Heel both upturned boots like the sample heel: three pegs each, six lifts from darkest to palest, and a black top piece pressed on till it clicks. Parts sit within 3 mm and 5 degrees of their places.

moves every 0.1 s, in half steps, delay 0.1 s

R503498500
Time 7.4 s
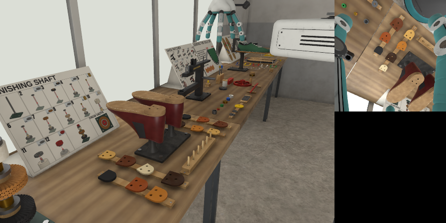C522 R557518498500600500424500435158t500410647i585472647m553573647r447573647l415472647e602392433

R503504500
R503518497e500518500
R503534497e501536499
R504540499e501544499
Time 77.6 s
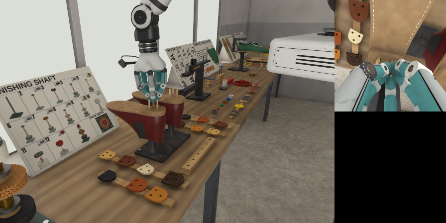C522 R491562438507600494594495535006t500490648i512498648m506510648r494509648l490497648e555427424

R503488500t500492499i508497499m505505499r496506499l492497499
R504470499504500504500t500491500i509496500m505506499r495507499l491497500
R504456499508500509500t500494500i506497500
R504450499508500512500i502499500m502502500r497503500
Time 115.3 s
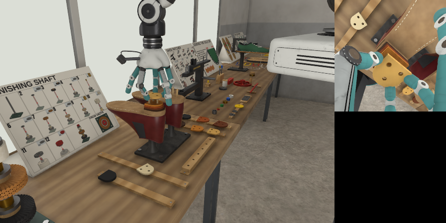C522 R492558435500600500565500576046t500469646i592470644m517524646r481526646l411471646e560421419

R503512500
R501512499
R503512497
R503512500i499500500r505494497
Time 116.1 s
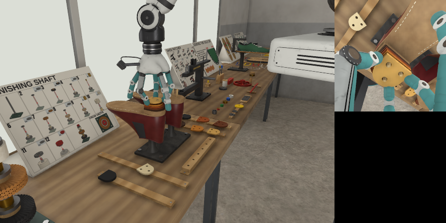C522 R492562435501600500567500574047t500469647i589471645m518525645r480524646l411471646e558423420

hold
hold
Rt500505498m499497500r502498499
R504502502t500499500m500499500r500500501
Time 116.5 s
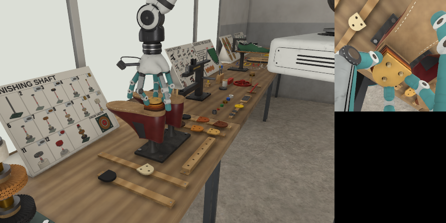C522 R492563435501600500567499574047t500468647i589471645m518525645r480524646l411471646e558424420

Rm500501500r500501500
R504502499m501501500r500501500
Rt500500499m501502500r499501499
R504500499t500499500i502500499m502502501r499501500l498499499
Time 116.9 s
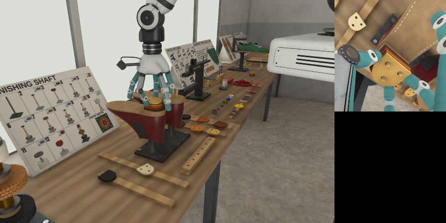C522 R492563435501600500567500574049t500466647i589471645m518525645r479525646l411471646e558424420

Rt500495500i504499498m504505501r497504500l496499498
Rt500495500i514496493m504506501r498505500l487496492
Ri514495492m503504501r498505501l487496492
Ri515495490l487496492
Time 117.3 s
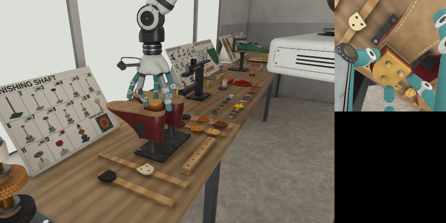C522 R492563435501600499567500574058t500462647i594469642m522530646r477528646l407470643e557424420

R503494500i511496491l489497492
R503476500i508497493r500501500l491497493
R500458492501502501500l494498494
R494460457501510501500i503499498
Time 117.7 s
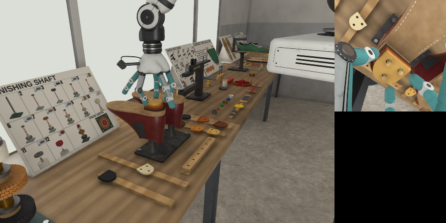C522 R492562435501600499567500574062t500461647i609464632m523532646r476531647l393465634e558423420

R489478422501520501500
R482498403501526501500
R483514400500526500500l498499498
R485542417499520501500l498499498
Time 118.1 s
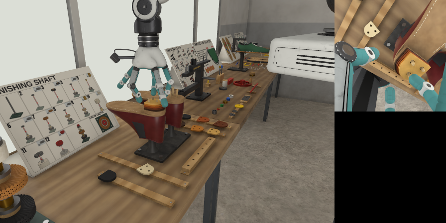C522 R489556421500600501576500565063t500461647i613463629m523532646r477532647l392465633e560420413

R488570438499514501500
R496592466
R501600489499502501500
R504604499
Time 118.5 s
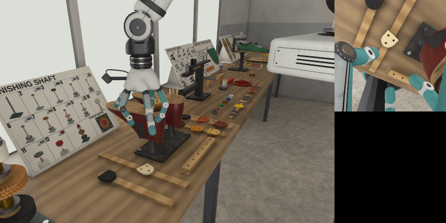C522 R485570407500600501583499556063t500461647i613463629m523532646r477532647l392465634e551429406

R504604502
R503602500
R503594500
R503572500
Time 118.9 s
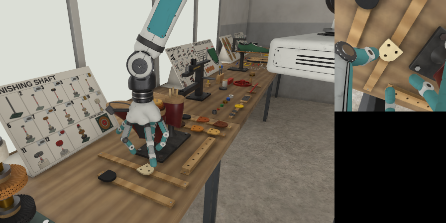C522 R486594407500600500583500556063t500461647i613463629m523532646r477532647l392465634e541445406

R503548500
R503522500
hold
R503498500
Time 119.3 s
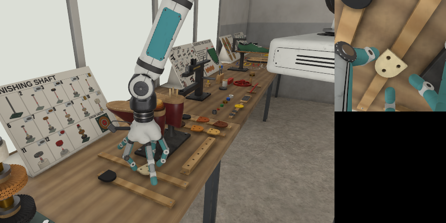C522 R486606407500600500583500556063t500461647i613463629m523532646r477532647l392465634e537454406

hold
R503502500t500502500m499499500r501499500l495498495
R501516499t500505500m497496500r503496500
R501530499500502500500t500508500m495494500r505493500
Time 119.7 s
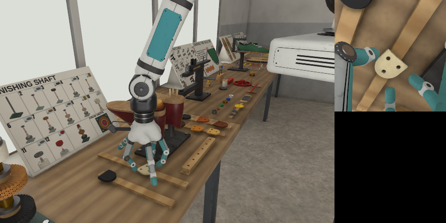C522 R486607407500600500583500556061t500462647i613463629m523531646r477531647l392465633e537455407

R501522499t500510500m494492500r507491500l496499496
Rt500511500m494491500r507491500
R500506500t500511500m493491500r506492501
Rt500499499m501501499
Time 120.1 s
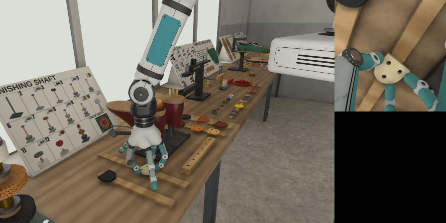C522 R486609406501600500584499555044t500471648i613463629m518525648r482524647l391464633e536458406

Rt500505497i499501501m498496498r501498499l497499497
R500506500t500507496i497501503m497494496r503497497l499500499
R499488501500498503500i495502505r502497498l501500501
R500460500500496503500i494502505m497494498l501501501
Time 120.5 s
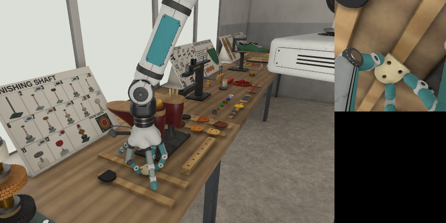C522 R486609406501600500583499555042t500472647i611464631m517525647r483524646l392465634e536458406

R503426500500494503500l501500501
R503402500501492501500t500503499i497501503m498497499r502498499l502501501
R503392500500490500500t500497502i507498494m501502502r499501501l494498494
R503390500500490500500t500500502m500500502r501499501l493498494
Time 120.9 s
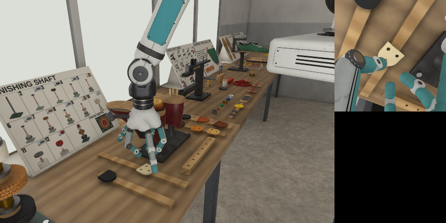C522 R485593406499600500580500560031t500479644i606466635m514519645r485521645l394466635e540446406

R503390500500490500500t500501502m499499502r503496502
R503392503500490497500t500503501m498497501
R504422504500492497500t500504500m497496500r503496500
R503466503t500501499m499498499r501498499
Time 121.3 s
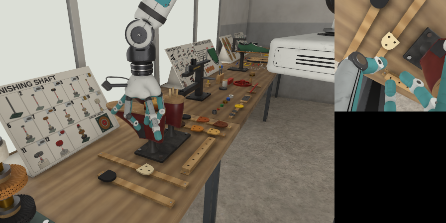C522 R485570407500600500576500565028t500479647i613464629m513518647r487518647l387463629e550430406

Rt500505498i499500501m497496498r503496498l501500501
Rt500501500i500500499m498498500r502498500l501500500
R503506500t500498501m501501500r499501500
R504522499t500489502m506508501r494508501l499500499
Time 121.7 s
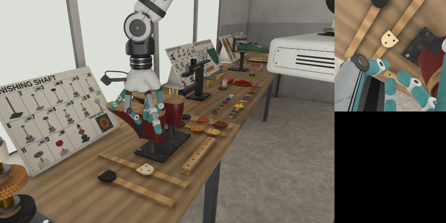C522 R485568407500600500575500566021t500482646i611464631m511515646r489515646l389464631e552428407

R504546499500502500500t500482501i502499498m510514501r490514501l498499498
R501568499t500482500i502499498m510514500r489515500
R501584499500504503500m507510500l496499496
R503590497i504499496
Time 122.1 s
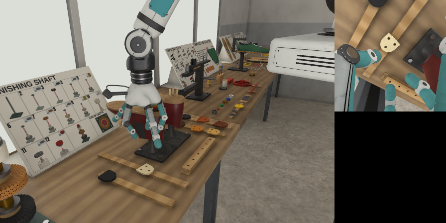C522 R485580407501600500576500565055t500463647i609464632m520528647r479528647l390464632e547434407

R503588497500504500500
R503584497
R501572499500502503500i503499497
R501552499500502503500
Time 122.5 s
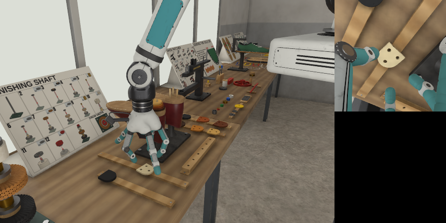C522 R485600406501600500578499563063t500460647i610464632m523532647r477532646l390464631e539448406

R501530499
R503512500
hold
hold
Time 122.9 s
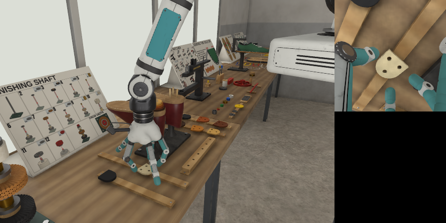C522 R485606406500600500578500562063t500460647i610464632m523532647r477532646l390464631e537455406

hold
R503516500t500504500m498497500r501498500l498499498
R503532500t500507500m496494500r504495500
R503524500t500510500m494492500r505493500
Rt500510500m493491500r506491500
